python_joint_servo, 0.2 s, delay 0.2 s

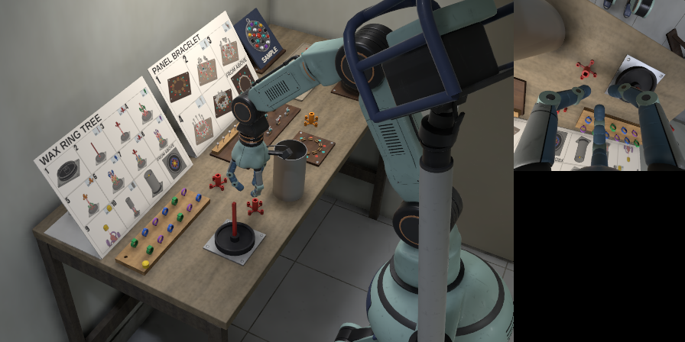R joints 10 13 112 4 45 -92, 412 -69 111, 1 2 -100, 20 98 2, 31, tips 0 -23 146, 20 12 146, -20 12 147. Torso joints 228. Base. Camera -63 1022 1186, 29 -70 -65, -92 -39 1
arm.servo_j([0.177, 0.232, 1.960, 0.076, 0.779, -1.602])
arm.gripper.move(0.031)
arm.move_thumb(0.000, -0.023, 0.146)
arm.move_index(0.020, 0.012, 0.146)
arm.move_middle(-0.020, 0.012, 0.147)
torso.move(0.228)
base.move(0.000, 0.000, 0.000)

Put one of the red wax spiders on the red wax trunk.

arm.servo_j([0.223, 0.294, 1.975, 0.061, 0.696, -1.615])
arm.move_thumb(0.000, -0.024, 0.146)
arm.move_middle(-0.020, 0.012, 0.146)
